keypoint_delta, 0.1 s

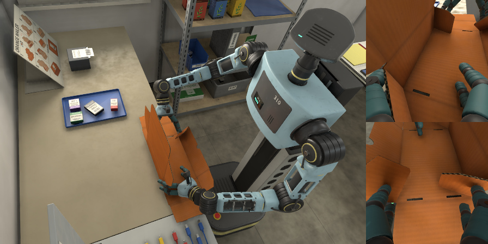R 44 1003 721, 18 71 -68, -95 -4 -29, 112, tips 19 -66 131, 19 77 126, -19 66 131, -19 -66 131. L 83 1009 479, -58 49 65, 78 10 62, 105, tips 19 60 131, 19 -61 131, -19 -60 131, -19 59 131. Base. Camera 1794, 10 78 62, 99 -13 0

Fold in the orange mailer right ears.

R516500453502500502504498496t500501500i500486507r500500500 L501510506485503486511498510i500523504m500500499r500481504 B500500500
